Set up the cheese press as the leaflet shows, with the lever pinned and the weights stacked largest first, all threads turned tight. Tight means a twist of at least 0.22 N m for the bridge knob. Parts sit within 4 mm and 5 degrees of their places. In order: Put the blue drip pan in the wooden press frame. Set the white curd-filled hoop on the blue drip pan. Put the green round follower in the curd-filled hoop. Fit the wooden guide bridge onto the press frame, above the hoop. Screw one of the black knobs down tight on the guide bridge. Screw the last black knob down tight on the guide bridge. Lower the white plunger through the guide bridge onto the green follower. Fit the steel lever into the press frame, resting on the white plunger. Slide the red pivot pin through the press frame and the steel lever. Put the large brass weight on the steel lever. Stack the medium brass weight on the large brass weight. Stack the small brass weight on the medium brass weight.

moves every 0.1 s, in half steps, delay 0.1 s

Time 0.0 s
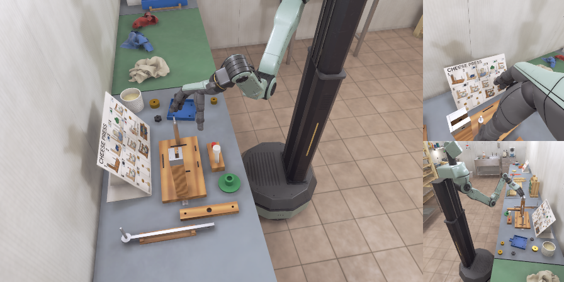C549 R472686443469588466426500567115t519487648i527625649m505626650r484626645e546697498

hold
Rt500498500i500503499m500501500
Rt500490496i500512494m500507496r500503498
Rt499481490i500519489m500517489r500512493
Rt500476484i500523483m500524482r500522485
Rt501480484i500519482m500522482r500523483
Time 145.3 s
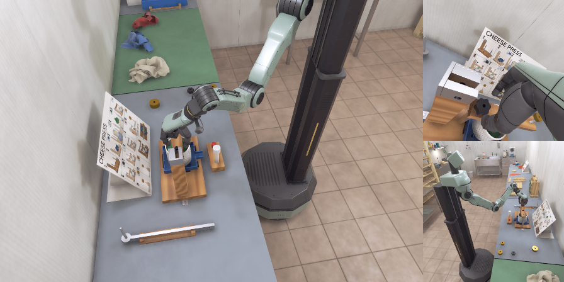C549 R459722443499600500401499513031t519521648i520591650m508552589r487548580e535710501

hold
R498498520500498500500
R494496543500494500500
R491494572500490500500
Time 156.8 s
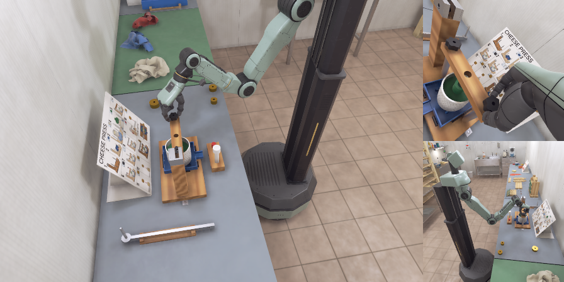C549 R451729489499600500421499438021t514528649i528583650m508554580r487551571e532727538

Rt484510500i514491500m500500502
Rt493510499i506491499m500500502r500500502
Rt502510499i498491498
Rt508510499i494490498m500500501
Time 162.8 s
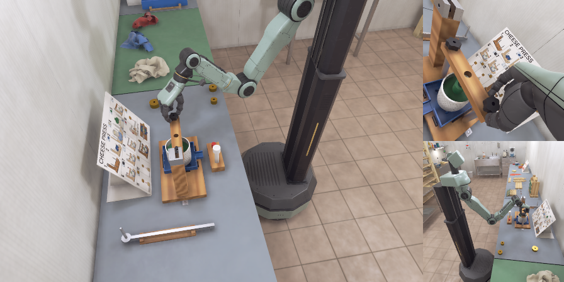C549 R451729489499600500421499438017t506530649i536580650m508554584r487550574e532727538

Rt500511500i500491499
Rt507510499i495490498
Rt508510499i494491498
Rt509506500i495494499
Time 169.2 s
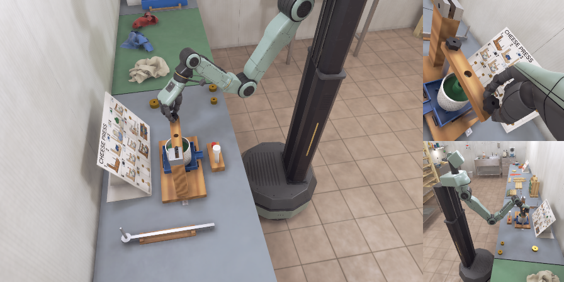C549 R451729489499600500421499438005t502538649i538572650m508554584r487550574e532727538

Rt512505499i492496498
Rt513505498i492496497
Rt514507498i491495497
Rt513508498i491493498
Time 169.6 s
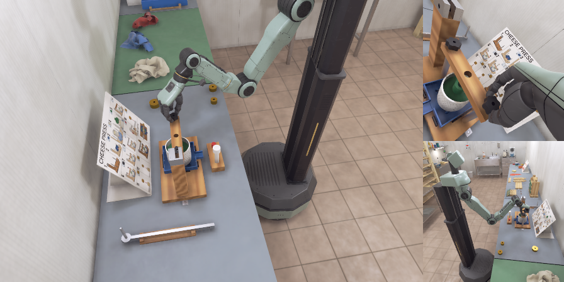C549 R451729489499600500422499438014t510533649i530578650m508554584r487550574e532727538

Rt512509498i493492498
hold
Rt504500499i498501500
Rt503497499i499504500
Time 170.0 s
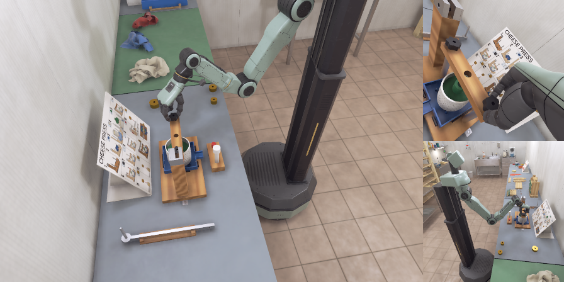C549 R451729489499600500421499438017t520531649i521580650m508554584r487550574e532727538

Rt501497500
Rt493498500i506502500
R500502500t484503500i515497500
Rt480508500i519492500
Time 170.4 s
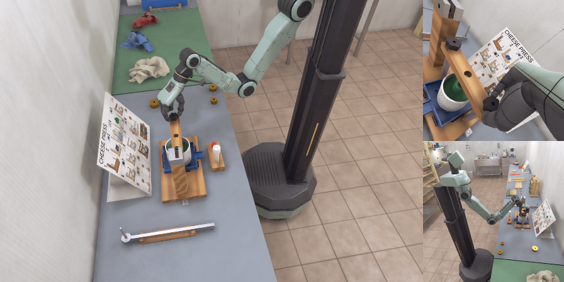C549 R451729489499600500421499438022t517528649i524584650m508554584r487550574e532727538

Rt485511499i514490499
Rt494511499i505491499
Rt503510500i497491499
Rt507510500i494491498
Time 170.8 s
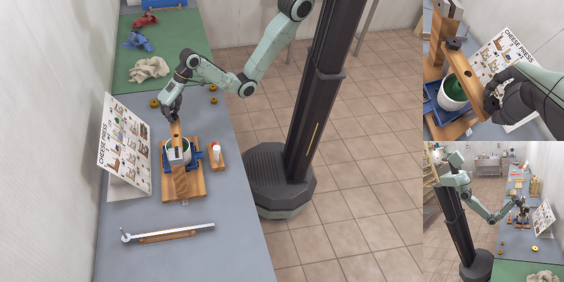C549 R451729489499600500421499438006t500538648i541573650m508554584r487550574e532727538

Rt509507500
Rt509506500i495494498
Rt510505499i494495498
Rt511505499i492496498
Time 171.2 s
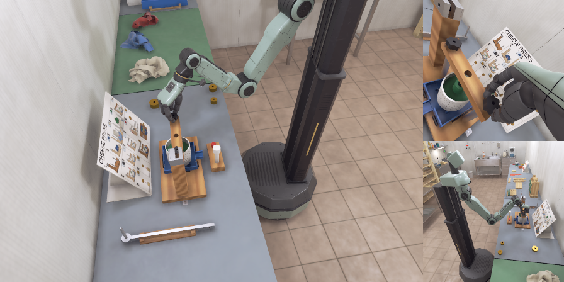C549 R451729489499600500421499438006t502538649i538573650m508554584r487550574e532727538

Rt513505498i492496497
Rt514506498i491495497
Rt514507498i491494498
Rt513508498i492492498
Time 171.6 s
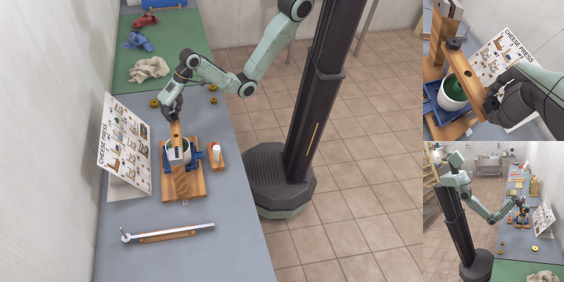C549 R451729489499600500422499438015t512532649i528579650m508554584r487550574e532727538

Rt510510498i495491498
Rt505501500i497500500
Rt504498499i499503500
Rt502497499i499504500
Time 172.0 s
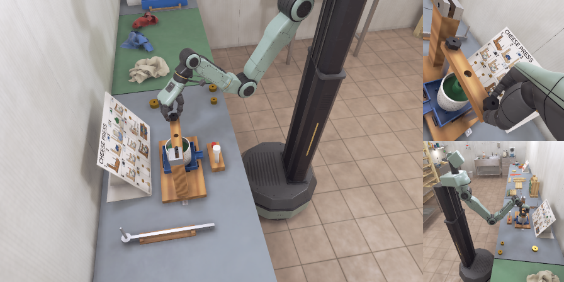C549 R451729489499600500422499438019t521530649i520582650m508554584r487550574e532727538

Rt496498499i503502499
Rt487500500i511499500
Rt481506500i518494500
Rt482510500i517491500
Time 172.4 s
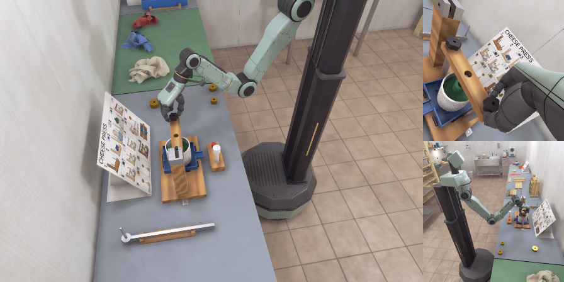C549 R451729489499600500421499438021t513528648i528583650m508554584r487550574e532727538

Rt490511500i509490499
Rt500510500i500491499
Rt507510500i495490499
Rt508510499i494491498
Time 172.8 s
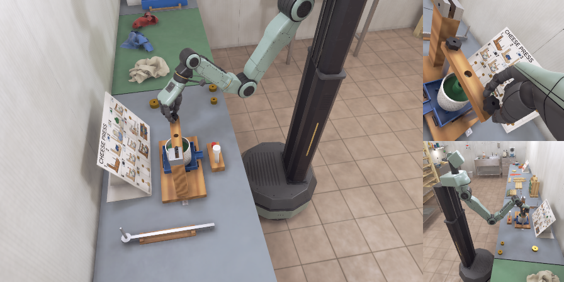C549 R451729489499600500421499438005t500539649i540572650m508554584r487550574e532727538

Rt509506500i495494498
Rt510505500i495495498
Rt511504499i493496498
Rt512505499i492496498
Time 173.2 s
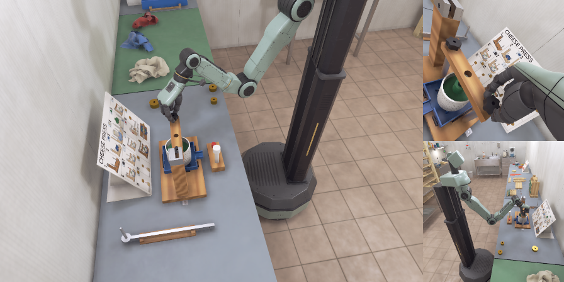C549 R451729489499600500421499438008t504537649i536574650m508554584r487550574e532727538

Rt514505498i491496497
Rt514506498i491494497
Rt514508498i492493498
Rt512509498i494492498
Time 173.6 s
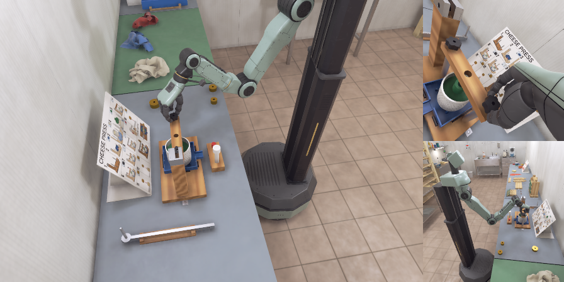C549 R451729489499600500422499438016t514532649i526579650m508554584r487550574e532728538

hold
Rt505499499i498501500
Rt503496499i499504500
Rt499497500i500504500
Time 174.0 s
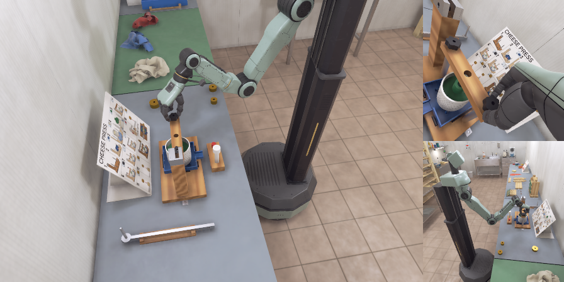C549 R451729489499600500422499438019t521530649i520582650m508554584r487550574e532727538

Rt491499500i508501500
Rt483504500i516496500
Rt480509500i518491500
Rt486510500i512490499
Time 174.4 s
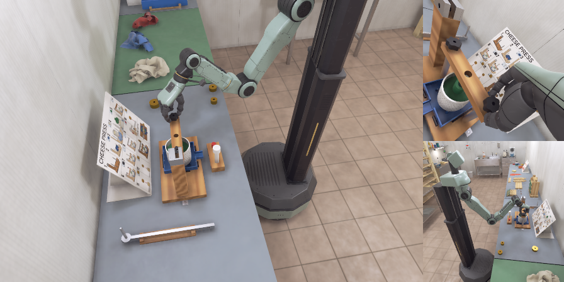C549 R451729489499600500421499438019t509529649i533582651m508554584r487550574e532727538

Rt496511500i503491499
Rt505511499i497491498
Rt508510499i494491498
Rt509507500i495494499
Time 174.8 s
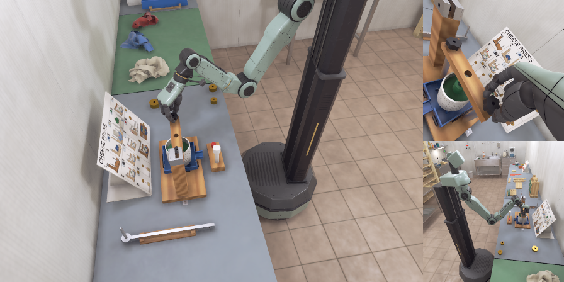C549 R451729489499600500421499438004t500539649i540572650m508554584r487550574e532728538

Rt509505500i495495499
Rt510505499i494495498
Rt512505499i493496498
Rt513505498i491496497
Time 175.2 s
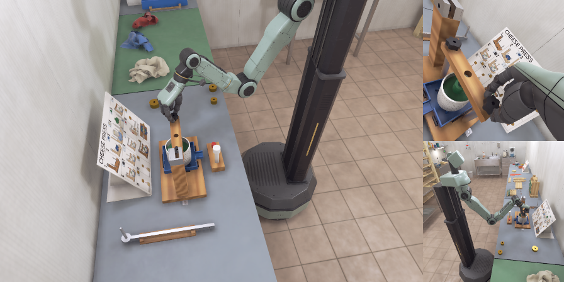C549 R451729489499600500422499438008t504536649i536574650m508554584r487550574e532727538

Rt514506498i491495498
Rt514507498i491494498
Rt512509498i492492498
Rt510510498
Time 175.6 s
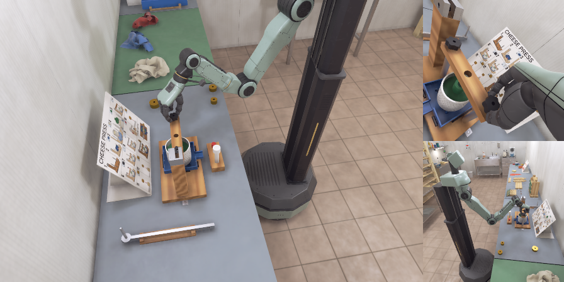C549 R451729489499600500422499438017t517531649i523580650m508554584r487550574e532728538

Rt505501499i497501499
Rt503498499i499504500
Rt502497499
Rt495498500i505502500
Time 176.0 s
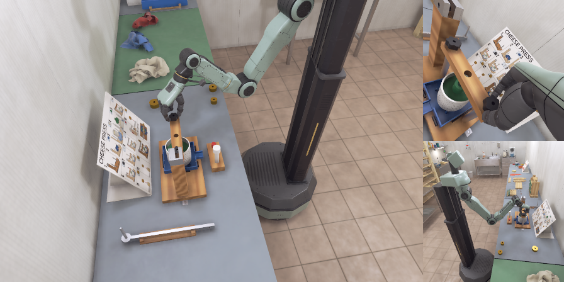C549 R451729489499600500422499438021t522529648i520583650m508554584r487550574e532728538

Rt485501500i513498500
Rt480507500i519493500
Rt483510500i516491500
Rt492511500i507491499
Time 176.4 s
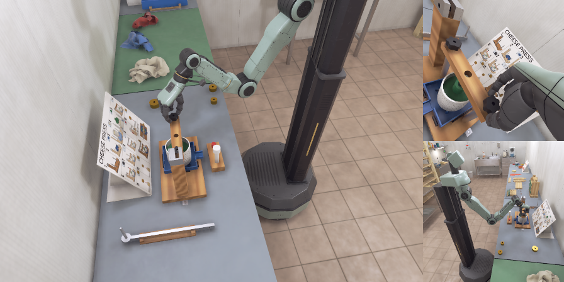C549 R451729489499600500421499438016t504531649i537580651m508554584r487550574e532727538

Rt502510499i499491498
Rt507510499i494490498
Rt509507500
Rt509506500i495494499
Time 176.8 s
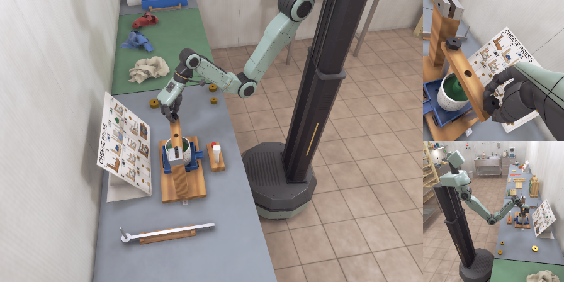C549 R451729489499600500421499438004t501539648i539572650m508554584r487550574e532727538

Rt510505500i494495498
Rt511505499i493496498
Rt512505498i491496497
Rt514505498i491496497
